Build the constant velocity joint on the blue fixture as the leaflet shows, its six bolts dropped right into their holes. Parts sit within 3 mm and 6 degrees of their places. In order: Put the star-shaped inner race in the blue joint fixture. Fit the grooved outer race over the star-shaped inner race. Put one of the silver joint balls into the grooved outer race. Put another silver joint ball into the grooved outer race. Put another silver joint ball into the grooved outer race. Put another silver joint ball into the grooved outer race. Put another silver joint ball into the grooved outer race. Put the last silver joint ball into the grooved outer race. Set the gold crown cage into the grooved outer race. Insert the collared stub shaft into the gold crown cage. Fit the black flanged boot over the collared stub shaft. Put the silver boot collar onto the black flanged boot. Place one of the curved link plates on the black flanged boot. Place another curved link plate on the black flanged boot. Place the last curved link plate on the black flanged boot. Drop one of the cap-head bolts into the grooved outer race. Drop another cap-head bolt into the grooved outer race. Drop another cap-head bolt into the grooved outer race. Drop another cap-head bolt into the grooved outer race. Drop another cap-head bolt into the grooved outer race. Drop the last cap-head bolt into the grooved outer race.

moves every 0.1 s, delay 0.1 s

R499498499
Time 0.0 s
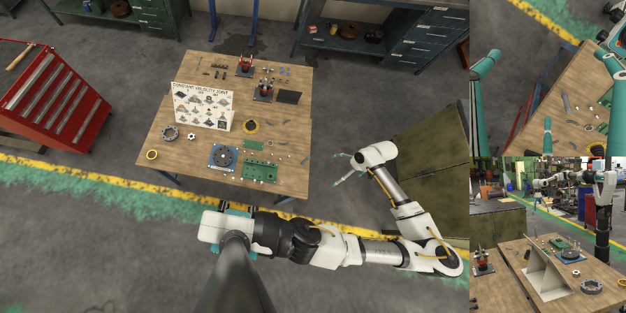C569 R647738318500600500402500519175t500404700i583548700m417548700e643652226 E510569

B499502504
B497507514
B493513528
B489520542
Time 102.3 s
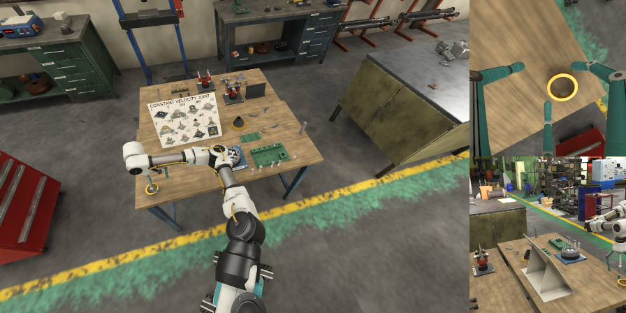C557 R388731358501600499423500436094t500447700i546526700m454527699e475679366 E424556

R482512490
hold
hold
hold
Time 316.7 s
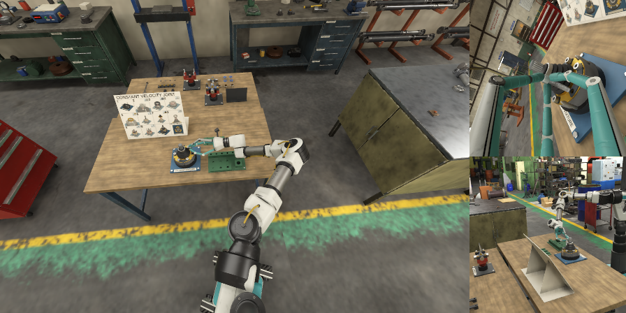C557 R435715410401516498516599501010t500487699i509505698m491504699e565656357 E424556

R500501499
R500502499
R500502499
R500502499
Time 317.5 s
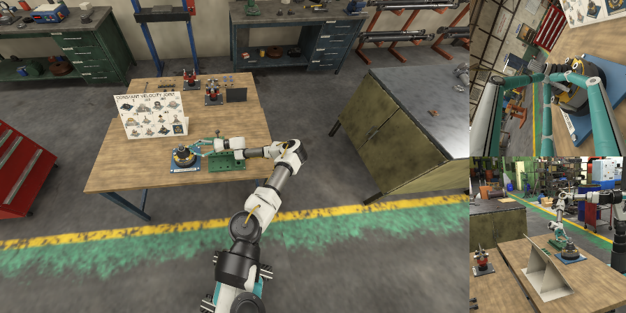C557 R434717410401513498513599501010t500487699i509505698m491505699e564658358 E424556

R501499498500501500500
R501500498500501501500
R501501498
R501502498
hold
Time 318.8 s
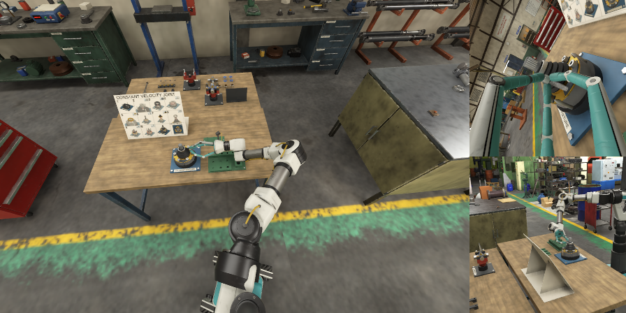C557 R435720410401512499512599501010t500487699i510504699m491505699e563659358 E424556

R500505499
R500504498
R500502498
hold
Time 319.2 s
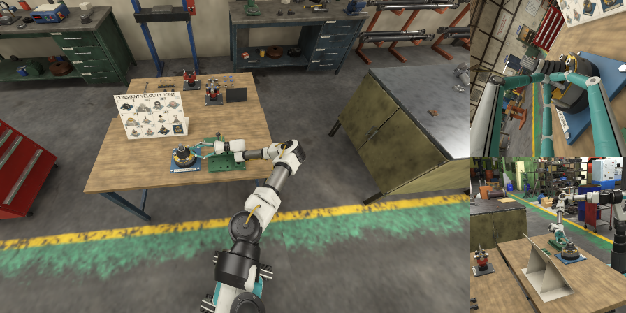C557 R435722410401512499512599501010t500487699i510504699m491505699e562660358 E424556

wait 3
Rt500509497i496494498m504494498
Rt500500499i500500501m500500501
Rt500499500i501500500m499500500
Rt500499500i501501500m499501500
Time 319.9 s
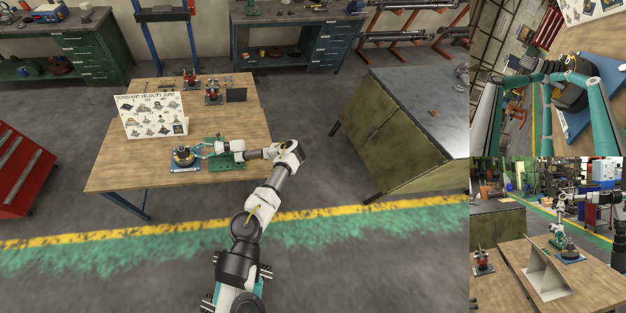C557 R435722410401512499512599501012t500486699i511505699m490505700e562660358 E424556

Rt500498500i502501499m498501499
Rt500498500i503501500m497501500
Rt500495500i505503500m494503500
Ri504503500m495503500
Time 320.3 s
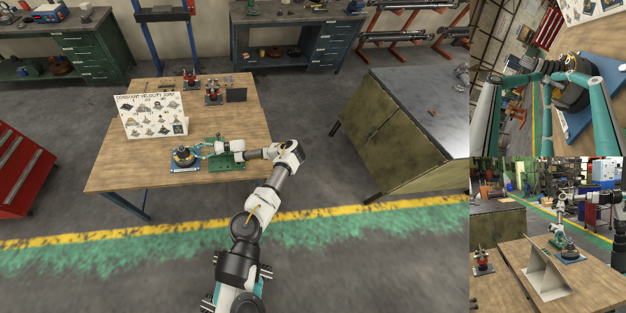C557 R435722410401512499512599501018t500483699i513507699m487507699e562660358 E424556

Ri503503500
hold
hold
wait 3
R501490499
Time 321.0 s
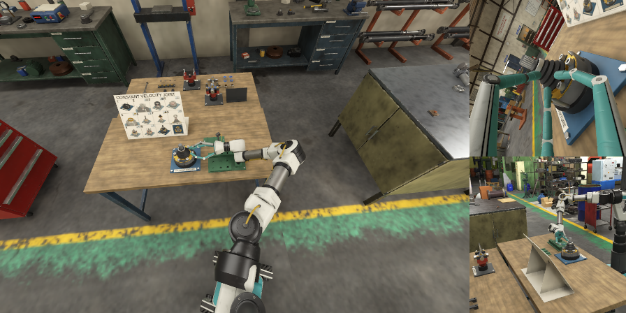C557 R435722410401512499512599501027t500480699i517510699m483510699e562660358 E424556

R502481499
R509471499
R518466499t500496500i504502500m497502500
R531463499t500491500i509505500m492505500
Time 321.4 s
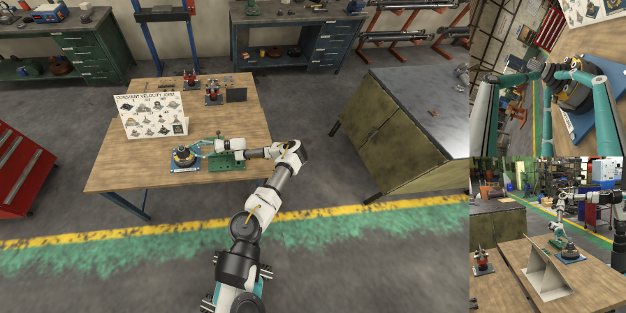C557 R437715410401512499512599501029t500479699i518511699m482510699e566657356 E424556

R540462499t500486500i512507500m488508500
R545465499t500489500i510506500m489506500
R544470499
R536480499m498501500
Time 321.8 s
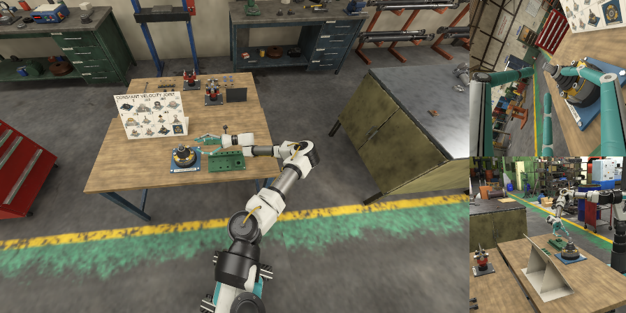C557 R450704410401512499512599501059t500464699i531518699m469518699e574650349 E424556

R527489499
R516495499e501495498
Re498496501
hold
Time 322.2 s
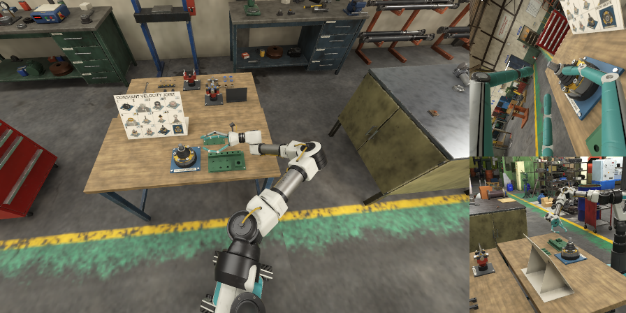C557 R457701410401512499512599501059t500464699i531518699m469518699e577647346 E424556

hold
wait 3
R499500499
R498500499
hold
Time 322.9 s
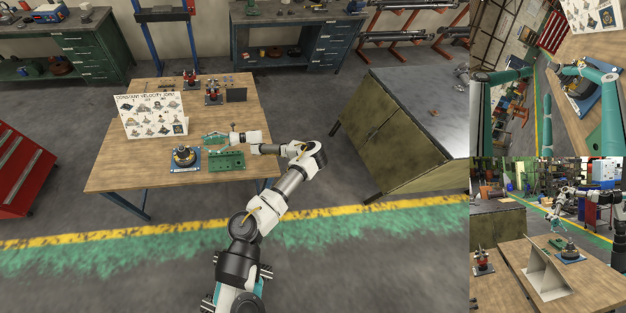C557 R457701410401512499512599501059t500464699i531518699m469518699e577646346 E424556

hold
hold
hold
hold
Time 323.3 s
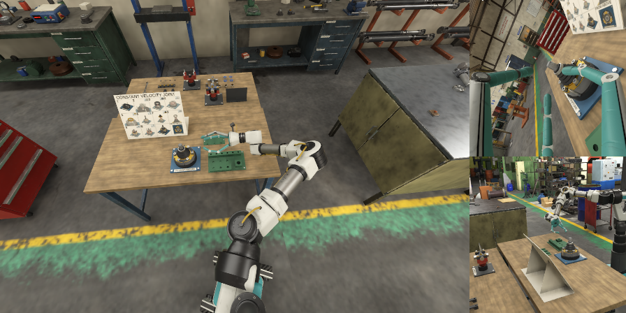C557 R457701410401512499512599501059t500464699i531518699m469518699e576646346 E424556

hold
hold
hold
hold
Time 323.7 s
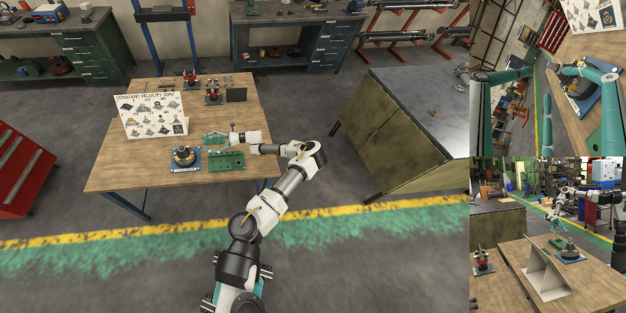C557 R457701410401512499512599501059t500464699i531518699m469518699e576646346 E424556

hold
hold
hold
hold
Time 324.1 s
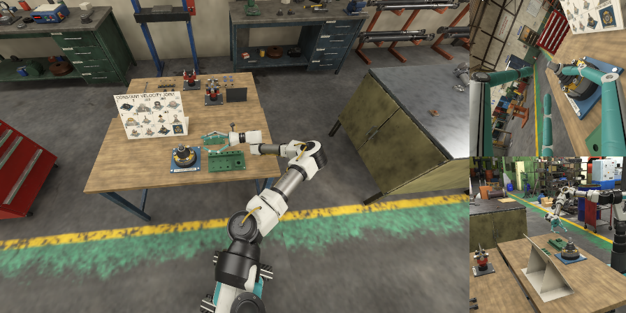C557 R457701410401512499512599501059t500464699i531518699m469518699e576646346 E424556

done
